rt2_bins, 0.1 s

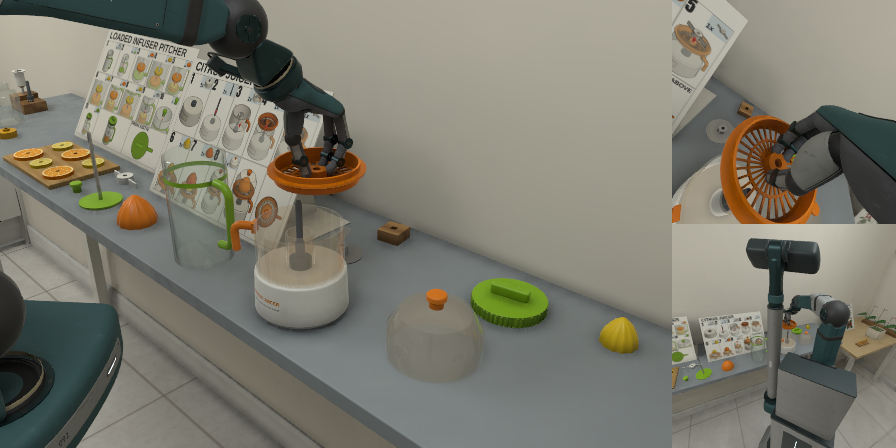R 409 299 1072, 1 1 -100, 78 62 1, 19, tips 14 30 124, 24 63 125, 6 64 125. Base. Camera 516 -548 1398, -8 89 -44, 100 9 -1

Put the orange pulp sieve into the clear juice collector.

0 123 125 124 128 128 128 245 128 128 128 128 128 128 128 128 128 128 128 128
